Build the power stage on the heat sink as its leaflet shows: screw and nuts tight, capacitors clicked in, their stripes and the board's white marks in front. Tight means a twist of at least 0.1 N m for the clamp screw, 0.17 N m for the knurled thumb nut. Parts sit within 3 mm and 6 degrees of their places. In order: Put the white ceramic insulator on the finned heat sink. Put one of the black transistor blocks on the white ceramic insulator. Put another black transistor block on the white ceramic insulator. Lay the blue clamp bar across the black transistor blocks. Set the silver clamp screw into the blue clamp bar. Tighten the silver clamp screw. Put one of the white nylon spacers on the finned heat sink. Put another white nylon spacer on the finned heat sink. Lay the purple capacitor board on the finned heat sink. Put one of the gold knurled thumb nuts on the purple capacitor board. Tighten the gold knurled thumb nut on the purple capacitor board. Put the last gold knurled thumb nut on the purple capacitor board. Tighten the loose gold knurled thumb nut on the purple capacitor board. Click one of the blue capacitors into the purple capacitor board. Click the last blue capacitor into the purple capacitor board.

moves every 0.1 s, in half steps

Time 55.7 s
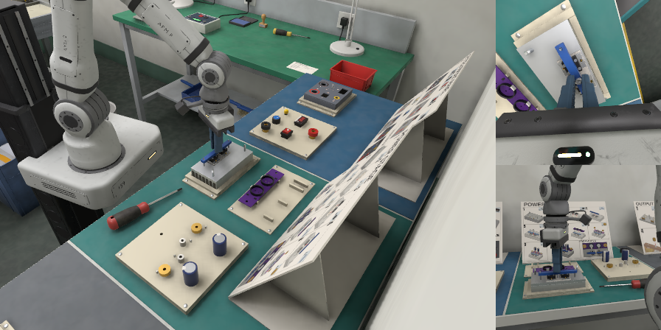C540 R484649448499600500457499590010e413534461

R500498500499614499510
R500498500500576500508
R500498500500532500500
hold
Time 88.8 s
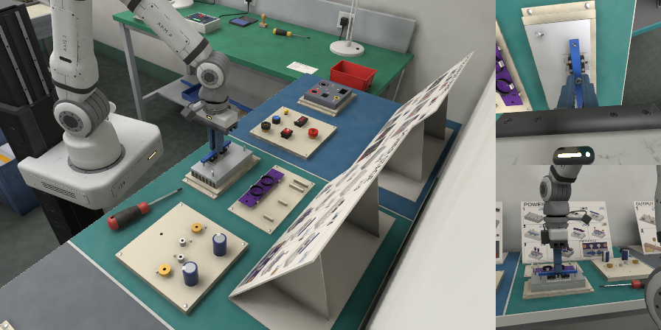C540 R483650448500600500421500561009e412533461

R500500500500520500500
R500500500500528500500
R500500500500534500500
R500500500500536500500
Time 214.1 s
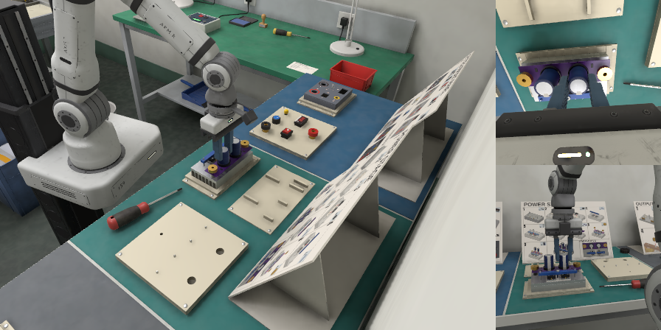C540 R489645436500600500439500421028e415534458

hold
hold
R500500500500500500500
hold
hold
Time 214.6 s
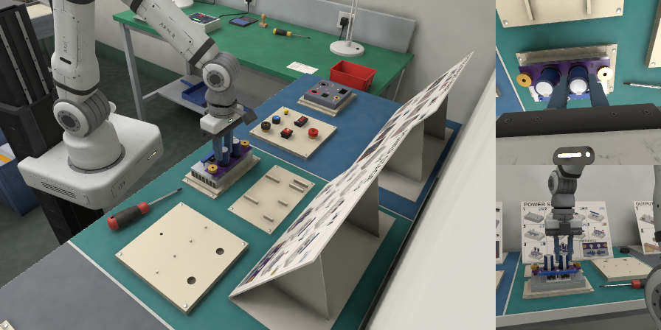C540 R489645436501600500439500421028e415534458

hold
R500500500500500500510
R500500500500500500506
hold
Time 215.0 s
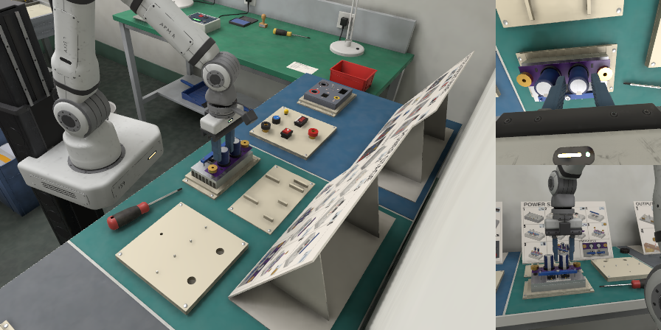C540 R489645436501600500439500421038e415534458

hold
R500492500
R499478501
R499454501
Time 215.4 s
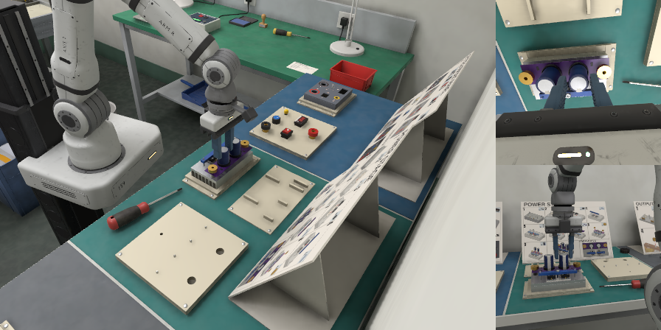C540 R489642436501600500439500421034e414534458

R500426500
R501412504501500501540
R503422517501500501540
R506448528499500501540
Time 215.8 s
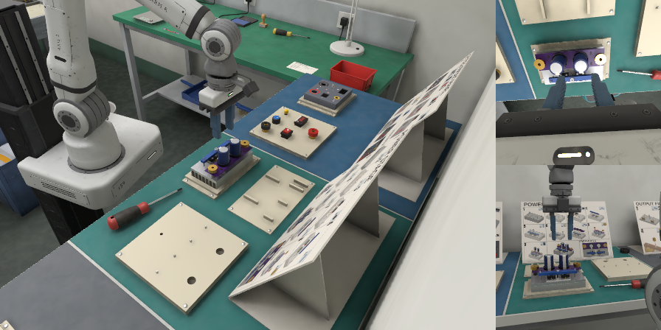C540 R489626438500600501439501421043e407533461

R506478534499500501540
R504498530500500500540
R502504518500500500540
R501502507500500500540
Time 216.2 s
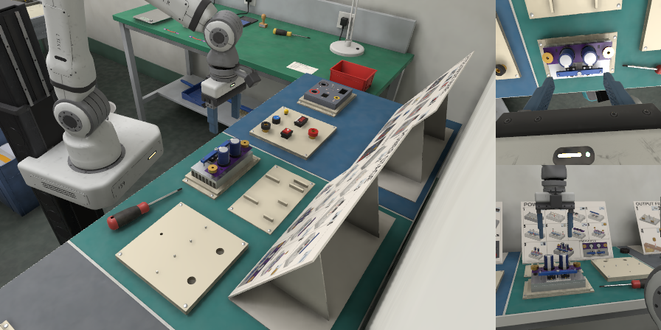C540 R490625443500600499439500421079e406532462

R500500500500500500535
hold
hold
R500500500
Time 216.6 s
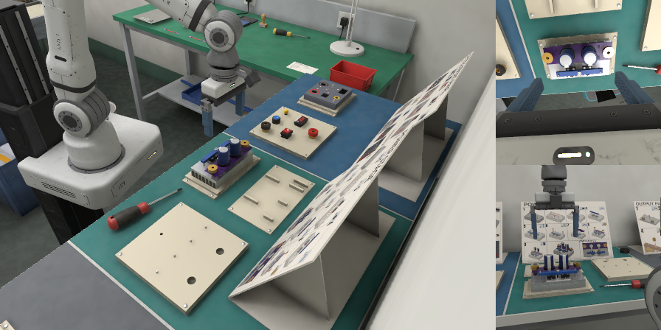C540 R490625443500600500439500421110e406532462

hold
hold
hold
hold
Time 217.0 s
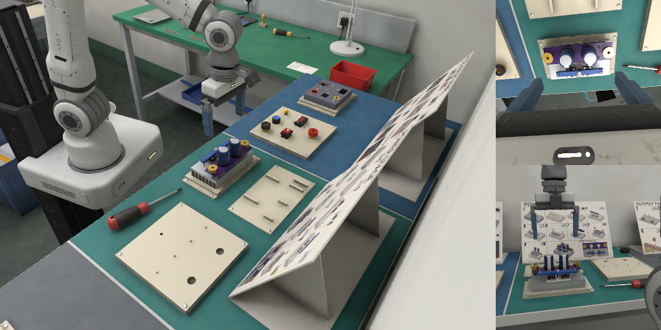C540 R490625443500600500439500421110e406532462

hold
hold
hold
hold
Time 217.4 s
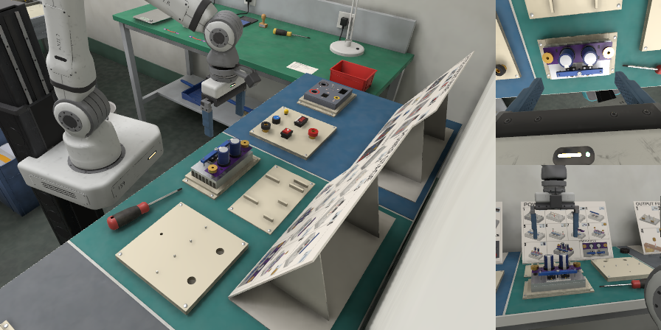C540 R490625443500600500439500421110e406532462

done
